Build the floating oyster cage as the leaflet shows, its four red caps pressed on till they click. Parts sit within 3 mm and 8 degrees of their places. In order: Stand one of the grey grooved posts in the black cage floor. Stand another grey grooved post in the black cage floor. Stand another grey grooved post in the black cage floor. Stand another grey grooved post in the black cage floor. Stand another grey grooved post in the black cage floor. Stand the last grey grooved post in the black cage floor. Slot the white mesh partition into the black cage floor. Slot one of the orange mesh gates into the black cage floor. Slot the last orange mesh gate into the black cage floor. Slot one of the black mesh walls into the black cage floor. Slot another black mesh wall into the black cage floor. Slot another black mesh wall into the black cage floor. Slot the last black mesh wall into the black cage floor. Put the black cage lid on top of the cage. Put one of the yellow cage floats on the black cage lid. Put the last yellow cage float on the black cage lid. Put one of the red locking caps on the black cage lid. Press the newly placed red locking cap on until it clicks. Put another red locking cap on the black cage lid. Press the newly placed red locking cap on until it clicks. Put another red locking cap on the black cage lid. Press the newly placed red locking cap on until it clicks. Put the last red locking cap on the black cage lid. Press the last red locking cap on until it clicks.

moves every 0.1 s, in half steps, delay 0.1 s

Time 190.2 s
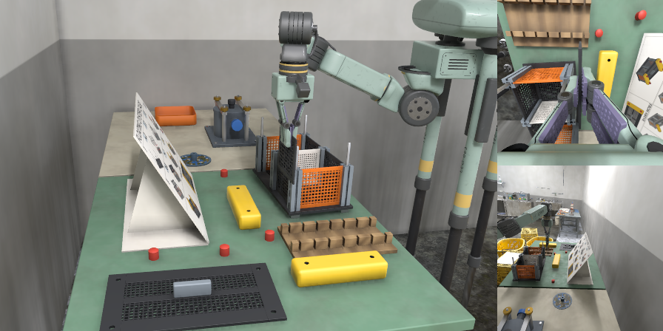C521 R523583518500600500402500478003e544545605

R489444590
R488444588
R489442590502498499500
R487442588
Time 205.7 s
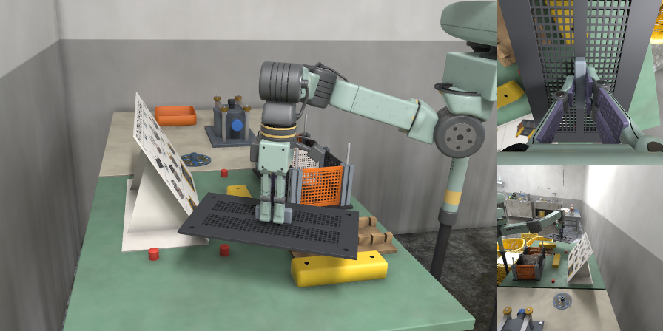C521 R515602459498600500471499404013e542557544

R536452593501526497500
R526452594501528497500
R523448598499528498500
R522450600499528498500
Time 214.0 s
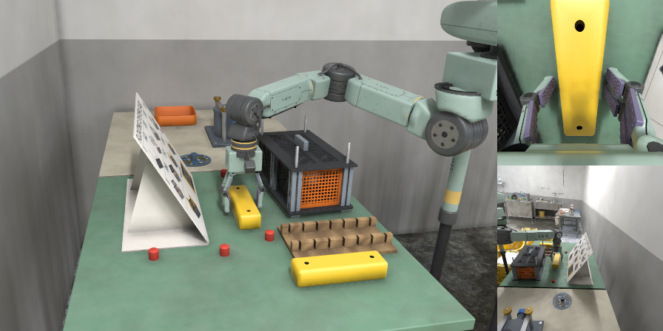C521 R498635527500600500402500480074e564567589

hold
R500500500500500500470
hold
hold
hold
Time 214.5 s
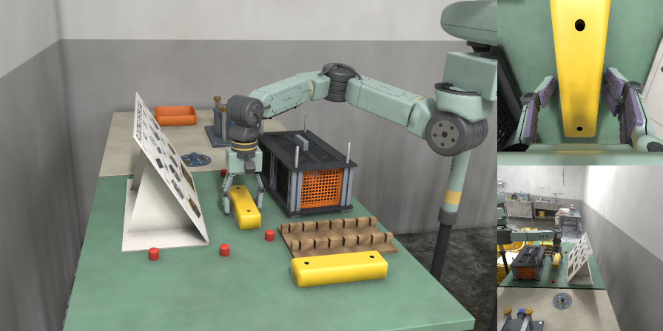C521 R498635528500600500402500480067e564567589

hold
hold
hold
hold
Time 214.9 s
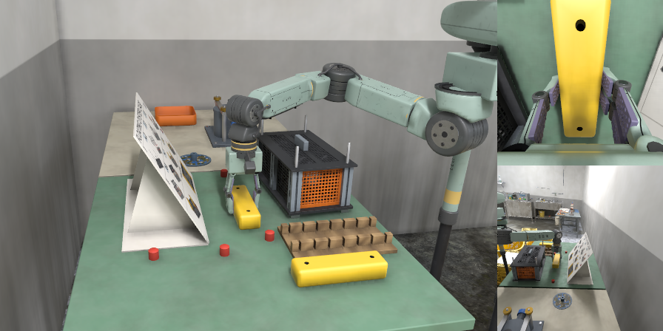C521 R498635528500600500402500480053e564567589

R500498500
R500484500
R501464502500502500500
R501434504500504500500
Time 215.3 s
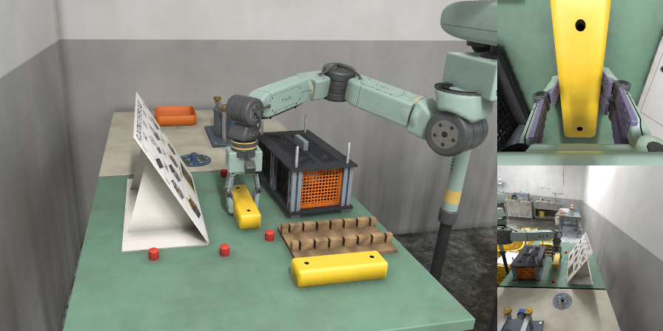C521 R498633528500600500402500480053e564566589

R502408508500504500500
R505392509500506500500
R506390511500506500500
R506400511500508500500
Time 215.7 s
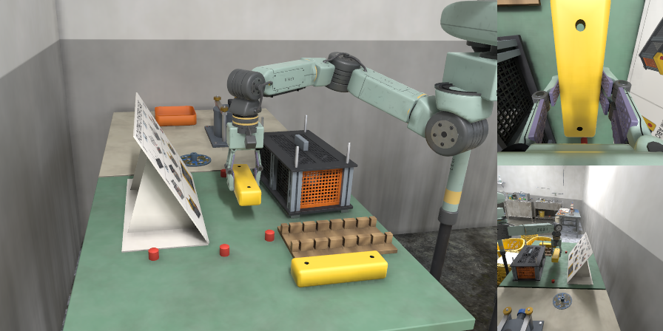C521 R499614529500600500401500484053e567556588

R507416515501510497500
R512440530501518497500
R519460544500526500500
R524472555500534500500
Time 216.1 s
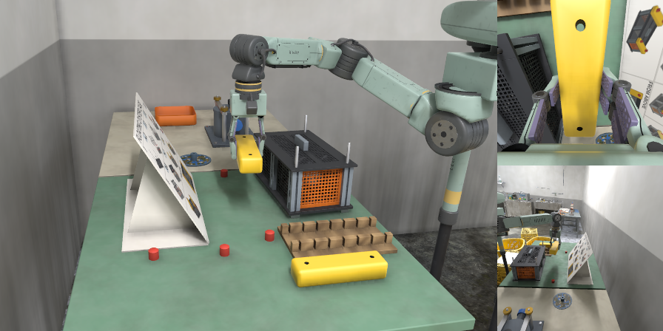C521 R501598534500600501400500494053e572549589

R526474561500538500500
R526474561500538500500
R525474559500536500500
R525474559499536498500
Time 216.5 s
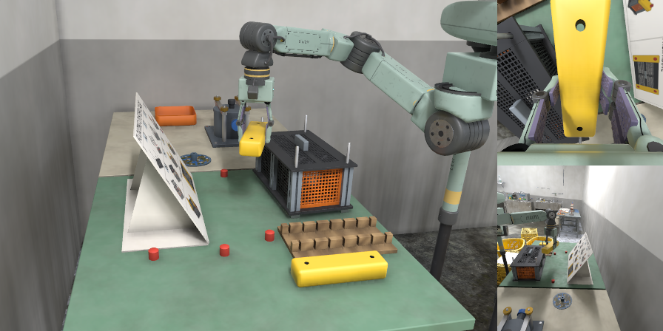C521 R506593546499600500402499521053e583545595

R526472561499538498500e537506524
R526472561500538500500e535510524
R524474562502538499500
R526474561501538497500e538494515
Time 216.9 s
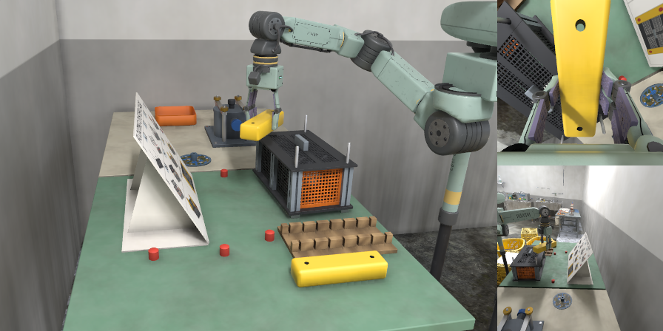C521 R512587559500600500412500547053e591545600

R526474561500538500500e534512521
R526474561500538500500e534512521
R526474561500538500500e534500514
R526472561501538497500e533500512
